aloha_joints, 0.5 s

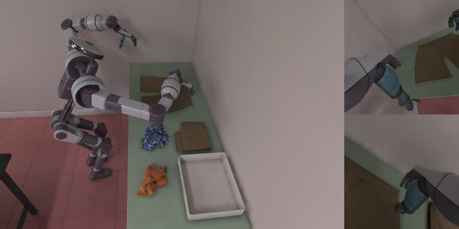R joints 112 40 -76 95 48 -83 69, 874 -175 122, -1 0 -100, 96 -27 -1, 61, tips 22 17 153, 30 97 154, 6 101 154. L joints 52 103 10 131 94 -76 44, 530 384 373, 0 0 -100, -100 0 0, 119, tips 21 14 152, 30 -130 154, 6 -130 154. Torso joints 348. Base. Camera 30 -1538 1371, 34 64 -69, 91 -42 6
[0.915, 1.792, 0.169, 2.293, 1.638, -1.323, 0.767, 1.00, 0.021, 0.014, 0.152, 0.030, -0.130, 0.154, 0.006, -0.130, 0.154, 1.953, 0.707, -1.335, 1.664, 0.840, -1.457, 1.198, 0.52, 0.022, 0.017, 0.153, 0.030, 0.097, 0.154, 0.006, 0.101, 0.154, 0.348, 0.000, 0.000, 0.000]

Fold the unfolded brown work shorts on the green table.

[0.917, 1.792, 0.171, 2.291, 1.642, -1.324, 0.766, 1.00, 0.021, 0.014, 0.152, 0.030, -0.130, 0.154, 0.006, -0.130, 0.154, 1.941, 0.682, -1.360, 1.586, 0.816, -1.407, 1.207, 0.44, 0.022, 0.020, 0.153, 0.030, 0.094, 0.154, 0.006, 0.095, 0.154, 0.347, 0.000, 0.000, 0.000]
